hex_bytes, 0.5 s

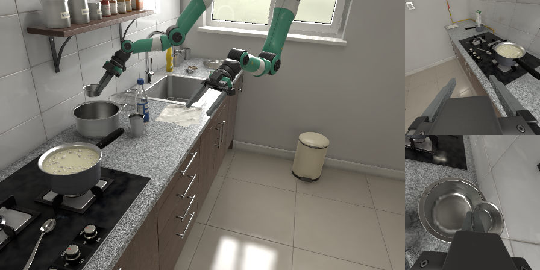R -469 526 1379, -52 75 -42, -83 -31 47, 4. L 6 407 935, -55 54 -64, -76 0 65, 80. Base. Camera 1597, 2 48 88, 100 -4 0

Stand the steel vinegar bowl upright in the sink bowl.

800800800800800800FF48008008008008008000000818A5500
